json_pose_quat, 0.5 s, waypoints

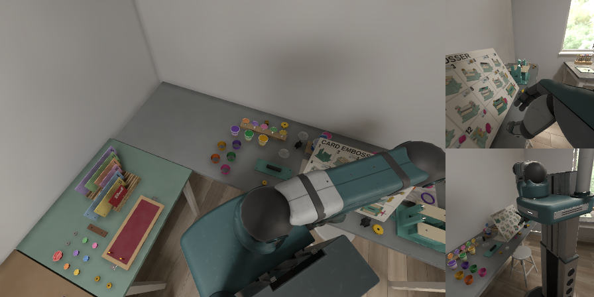R 16 -374 1007, 39 -57 -72, -81 -59 3, 33, tips 15 23 124, 24 71 126, 6 71 125. Base. Head -28 58. Camera 0 141 1865, 47 -25 -85, -47 -88 0
{"arm": {"position": [0.016, -0.374, 1.007], "rotation": [0.180, 0.830, -0.416, 0.325], "gripper": 0.033, "thumb": [0.015, 0.023, 0.124], "index": [0.024, 0.071, 0.126], "middle": [0.006, 0.071, 0.125]}, "base": [0.000, 0.000, 0.000], "head": [-0.489, 1.013]}

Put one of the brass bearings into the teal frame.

{"arm": {"position": [0.004, -0.442, 0.930], "rotation": [0.228, 0.780, -0.434, 0.390]}}
